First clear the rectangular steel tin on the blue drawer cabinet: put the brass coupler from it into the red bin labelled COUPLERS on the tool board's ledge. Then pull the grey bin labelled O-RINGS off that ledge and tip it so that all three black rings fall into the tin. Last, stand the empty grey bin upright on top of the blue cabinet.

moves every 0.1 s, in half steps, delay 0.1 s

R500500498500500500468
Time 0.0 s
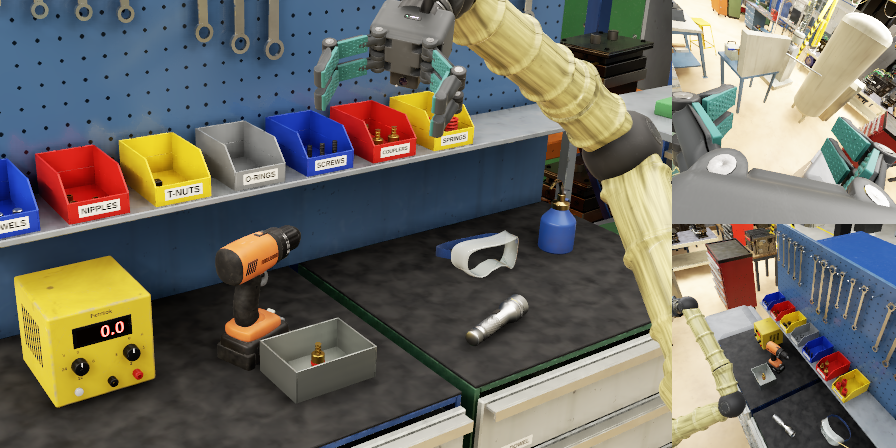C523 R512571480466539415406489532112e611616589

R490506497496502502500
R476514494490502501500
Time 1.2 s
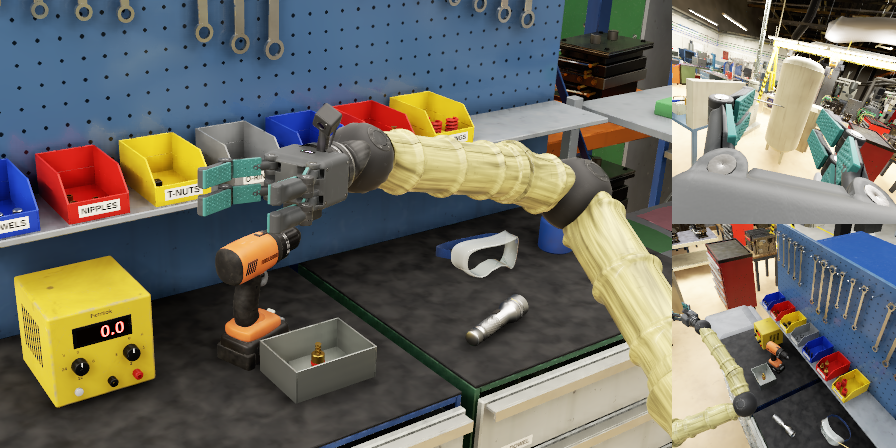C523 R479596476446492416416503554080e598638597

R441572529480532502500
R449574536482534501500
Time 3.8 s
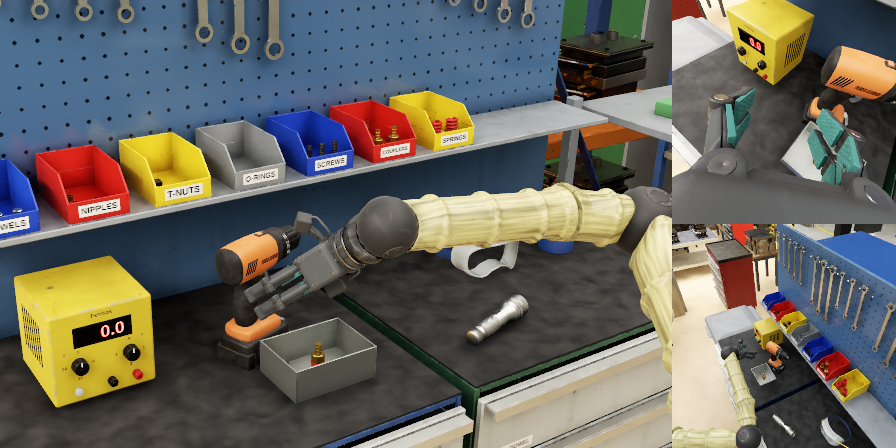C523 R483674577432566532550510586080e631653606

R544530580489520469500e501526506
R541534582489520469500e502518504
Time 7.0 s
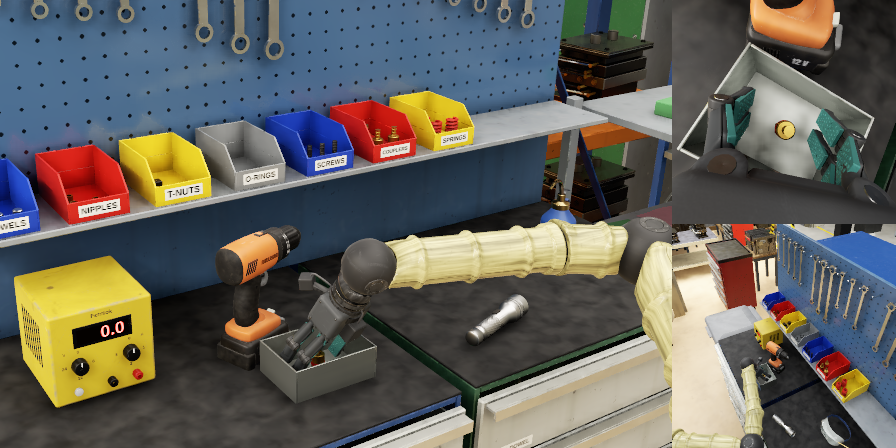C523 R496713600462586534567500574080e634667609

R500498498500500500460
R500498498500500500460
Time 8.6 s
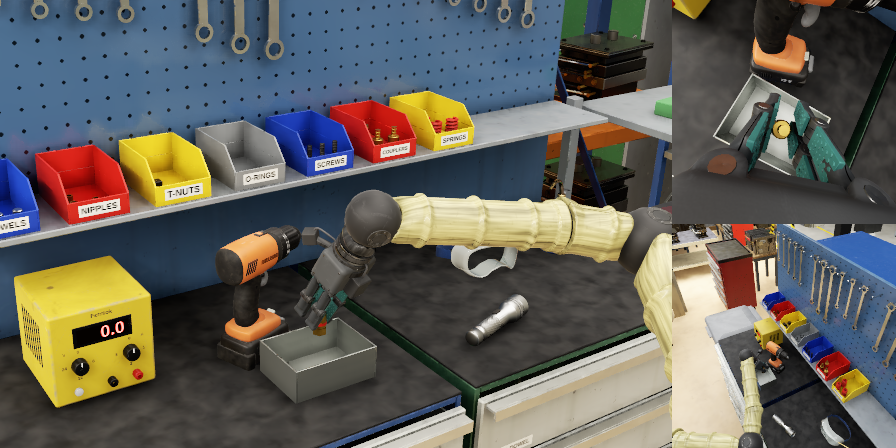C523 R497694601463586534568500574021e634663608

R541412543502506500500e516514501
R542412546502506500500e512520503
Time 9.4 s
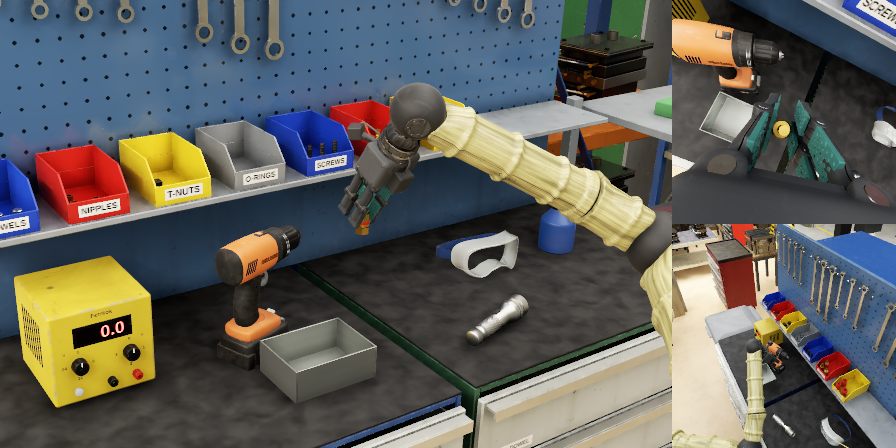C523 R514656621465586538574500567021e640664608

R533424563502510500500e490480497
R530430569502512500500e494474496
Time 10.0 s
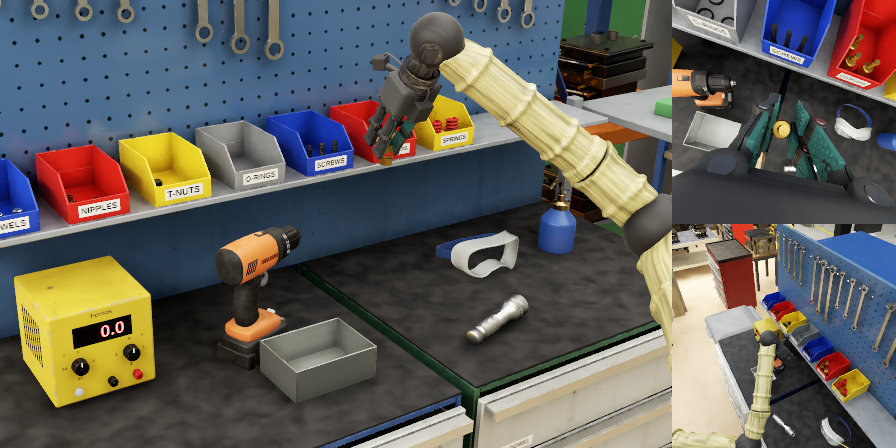C523 R525633645470585542581500558021e637656607

R508462593506518502500
R506468597506518502500
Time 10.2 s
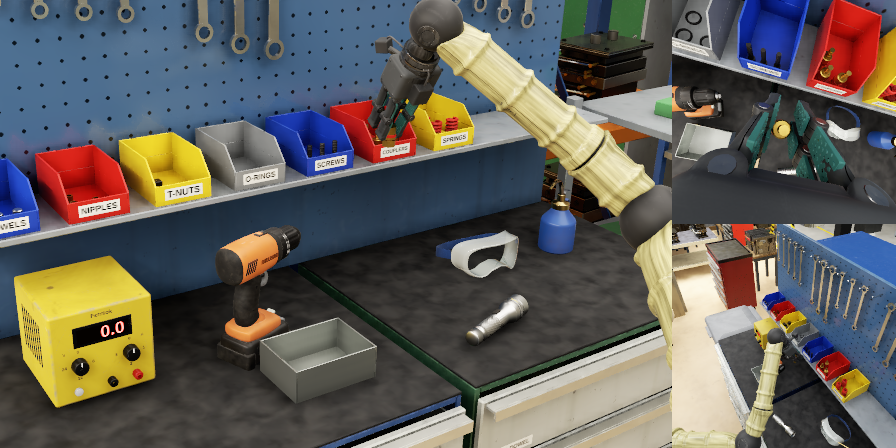C523 R527627658473585545586500552021e635651606

R502472596506518500500
R500476594506520500500
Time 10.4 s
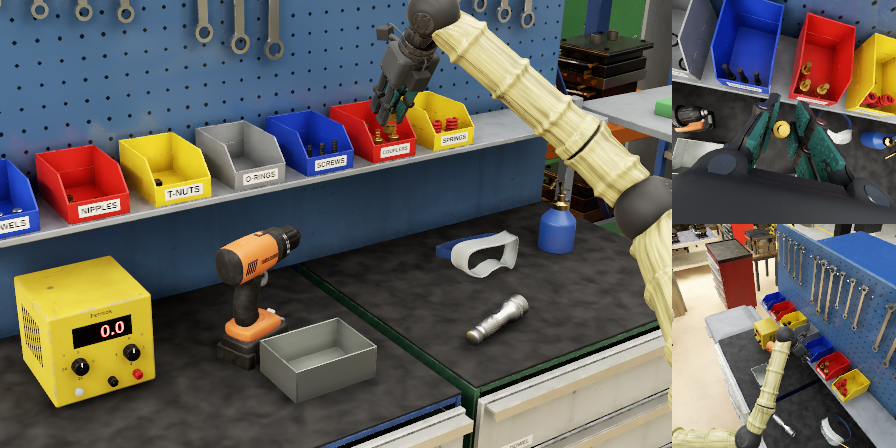C523 R528625670475584547589500546021e632647605

R498476592508518503500
R495478584508516503500
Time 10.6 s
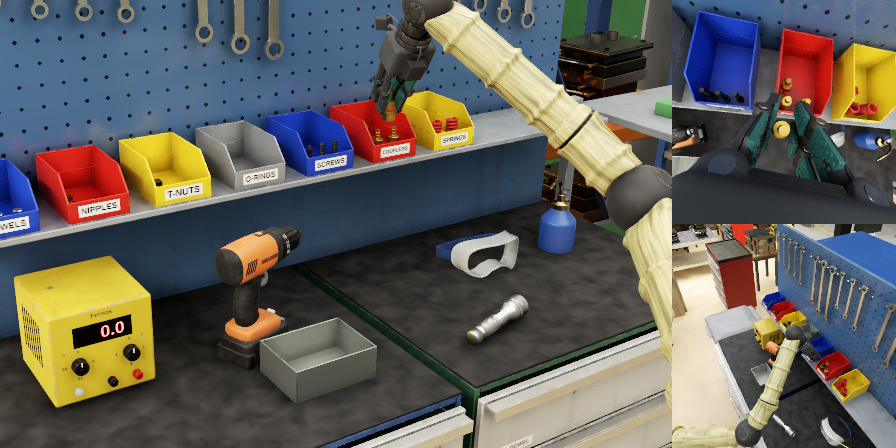C523 R528623682478584550592500540021e628642603

R492480574506514500500
R483486561506510500500
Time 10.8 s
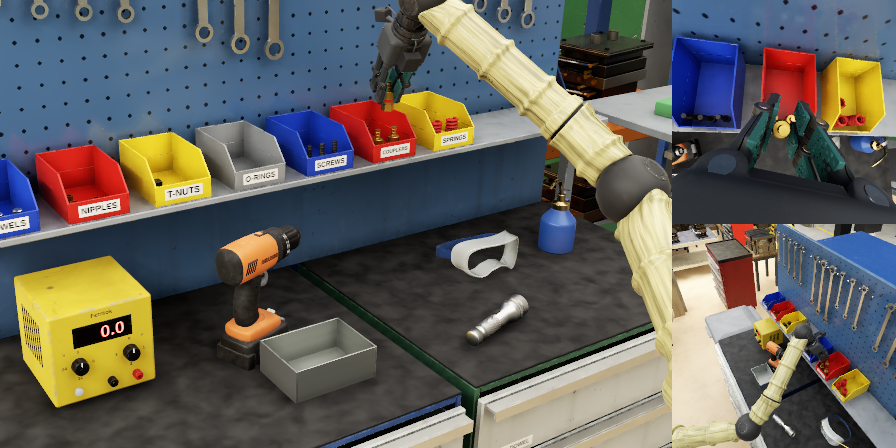C523 R528621693480583552594501535021e623637601

R476492546506506500500
R476496528
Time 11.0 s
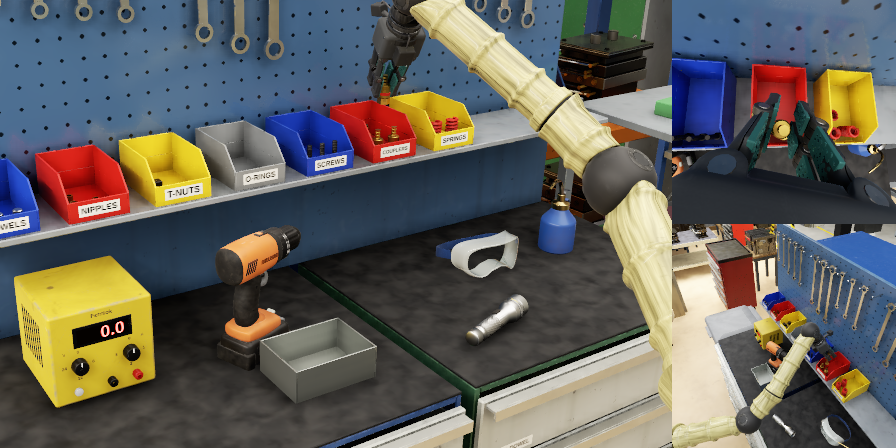C523 R526621701482583553595501532021e616633599

R479498514504502500500
R488500501
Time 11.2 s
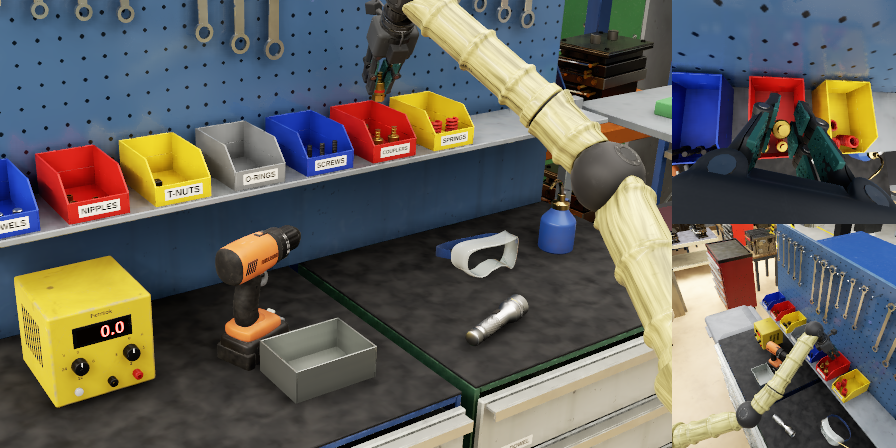C523 R524621704482583553595500531021e611630597

R495498492
hold
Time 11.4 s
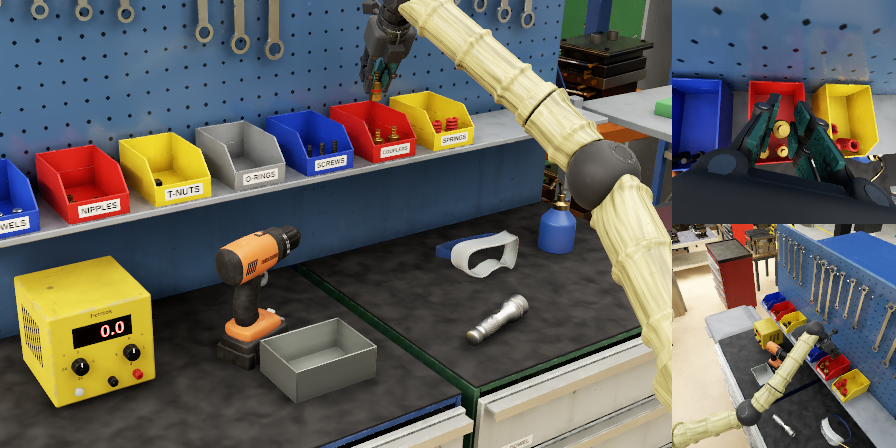C523 R523621706483582554595500530021e609629596

hold
hold
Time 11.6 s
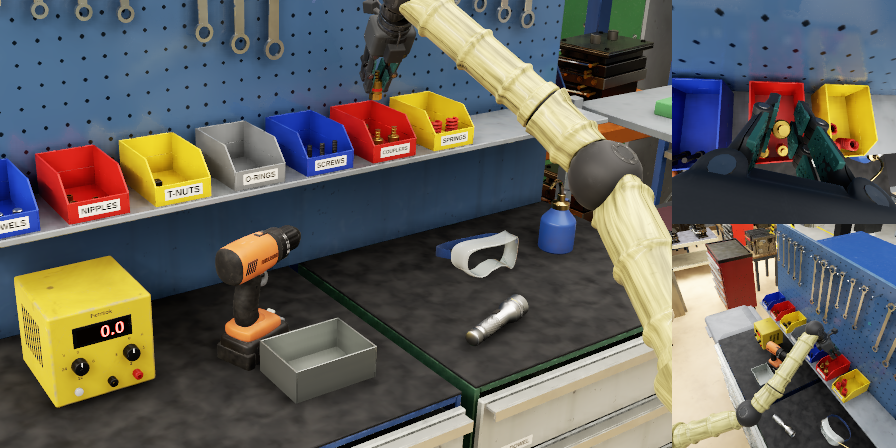C523 R523620706482582555595500530021e610629596

hold
R497504492
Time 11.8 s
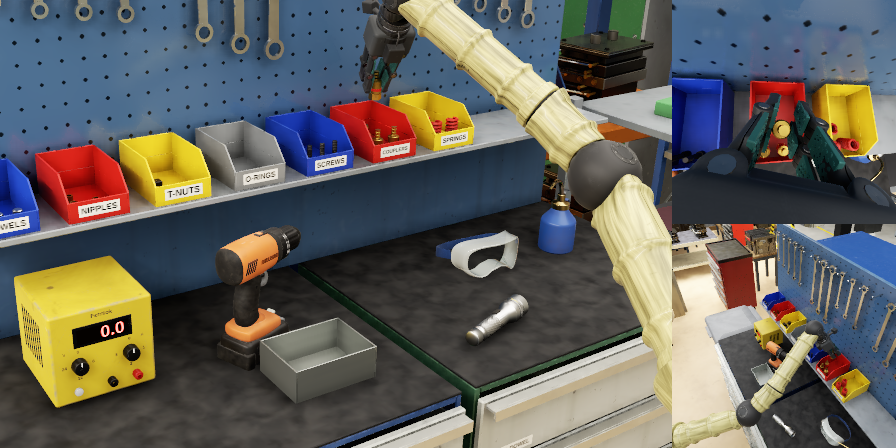C523 R523620706483582555595500530021e609629596

R497506490
hold
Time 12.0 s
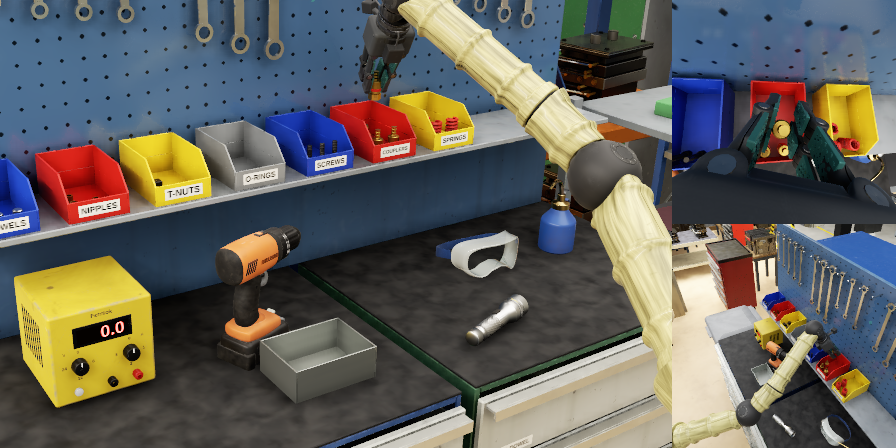C523 R522620705483582555595500530021e609629596

R499506494
hold
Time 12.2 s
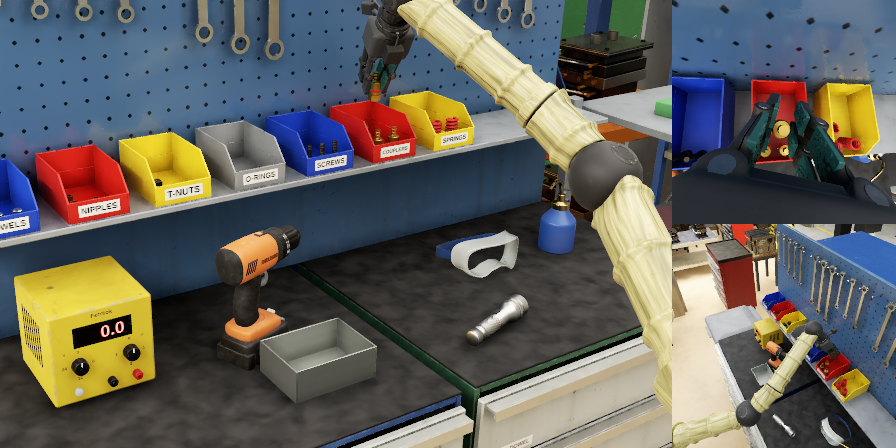C523 R522621705483582555595500530021e610630596

hold
R498518502
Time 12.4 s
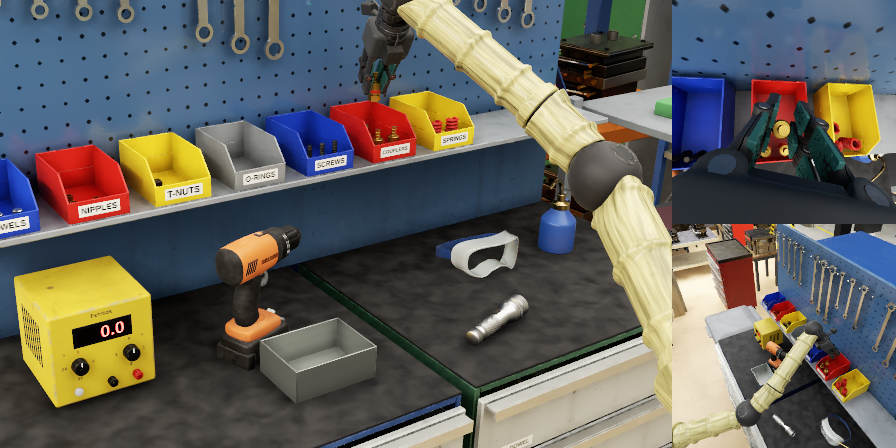C523 R522621705483582555595500530021e610630597

R495536512
R492552519
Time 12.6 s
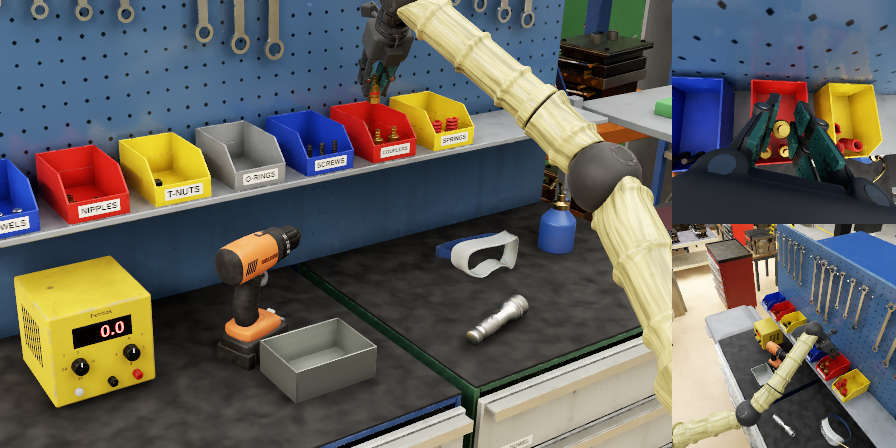C523 R522623706483582555595500530021e609630597

R490558523
R492558521500498500500
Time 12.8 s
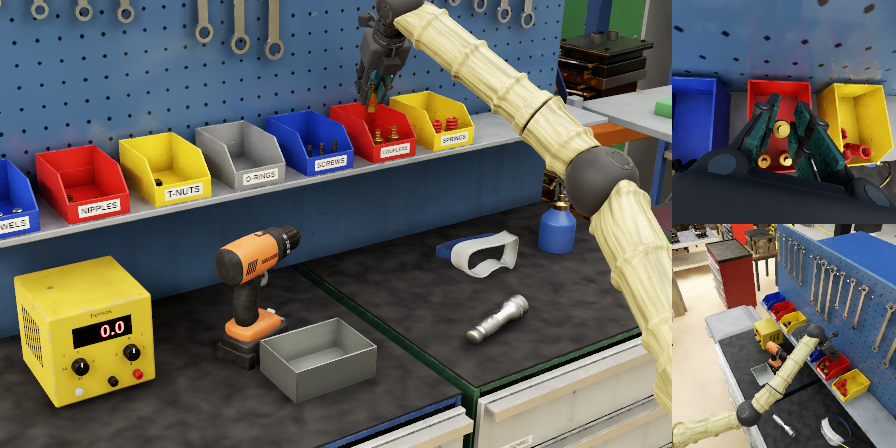C523 R521629709483582555595500530021e609633598

R495554518
R497546510
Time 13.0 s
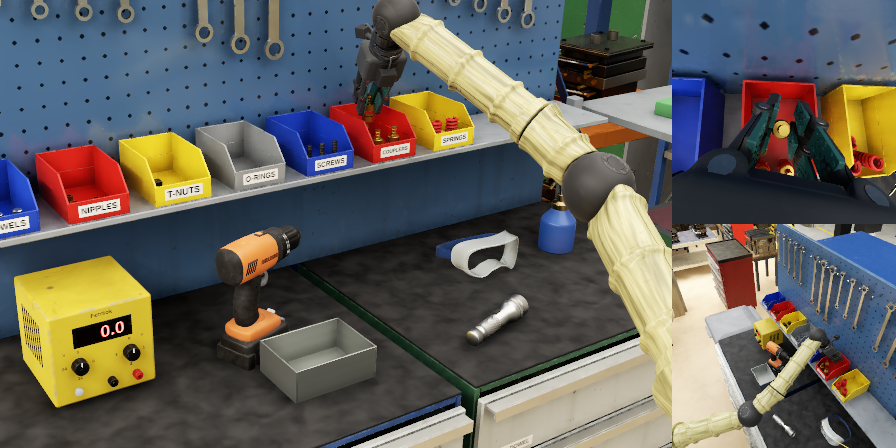C523 R520635711483582555595500531021e608635599

R498540502
R498534498
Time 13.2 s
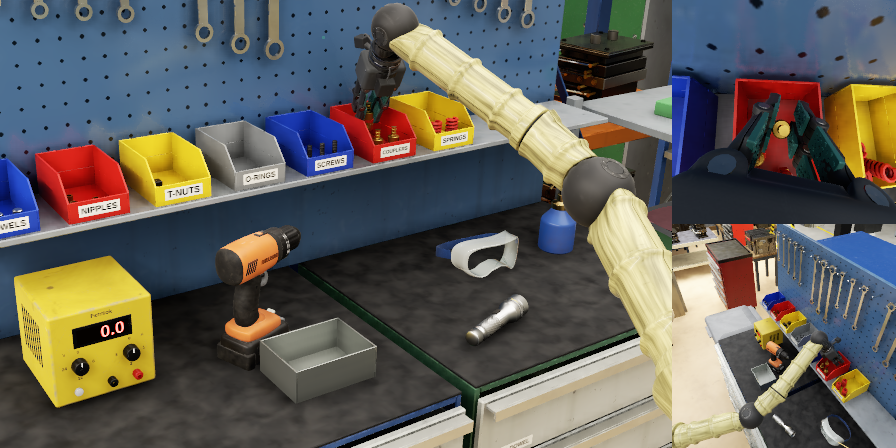C523 R520640713482582555595500531021e609638600

R498530496
R499526492
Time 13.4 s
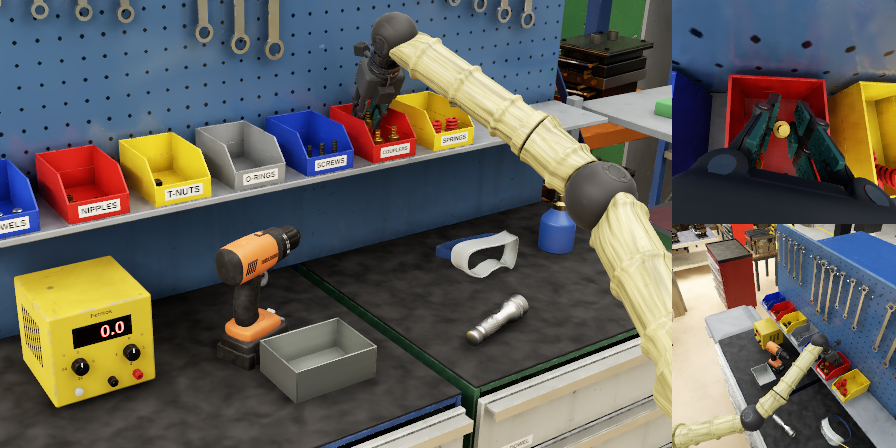C523 R520643714482582555595500531021e610640601

R499522490
R499512490
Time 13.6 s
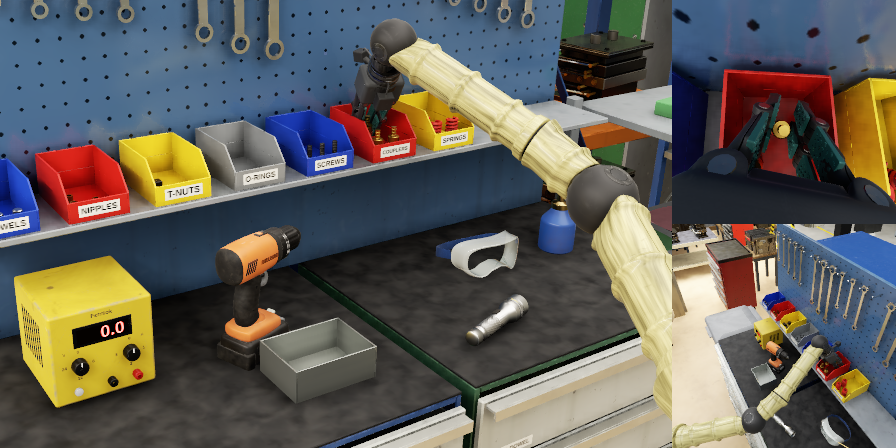C523 R519646715482582555595500531021e612641602

R499508490
hold
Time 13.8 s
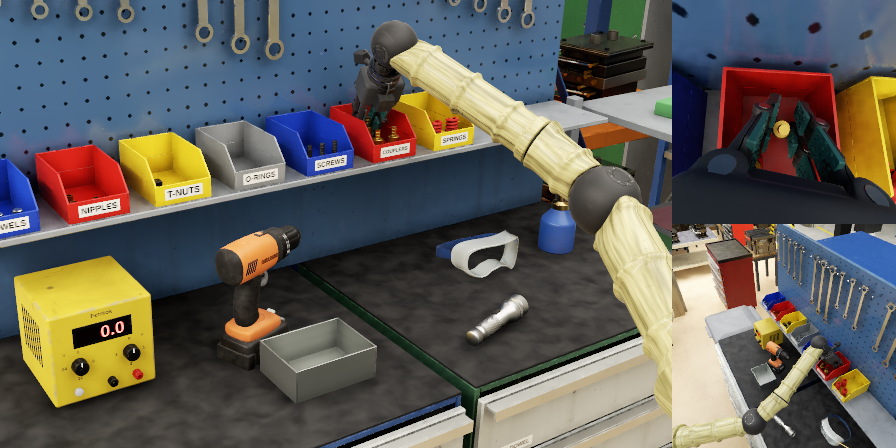C523 R520646714482582555595500531021e612642602

hold
R499508494498500500513
